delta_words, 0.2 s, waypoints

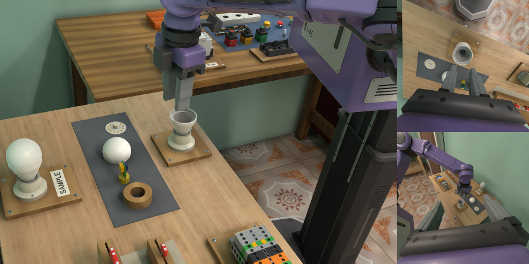R 81 194 970, -23 48 -85, -96 -25 12, 94. L 0 488 729, 0 100 0, 59 0 -81, 30. Camera 626, 5 61 79, 100 -9 0

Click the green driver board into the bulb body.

R left 1 near 1 tipaway 0 L left 35 down 5 near 36 ccw 27
